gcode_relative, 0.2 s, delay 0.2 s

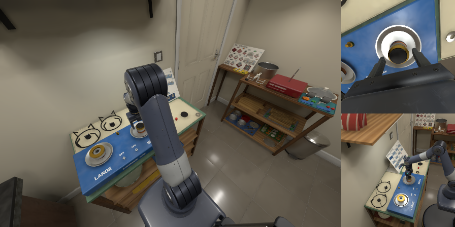R 514 -56 132, 0 0 -100, -7 -100 0, 76. Base. Camera 3 101 729, 54 -46 -71, -64 -76 0

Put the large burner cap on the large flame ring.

G91 G1 X-1.4 Y-5.5 Z14.3 A0.4 B-0.2 C-0.5 S76.4
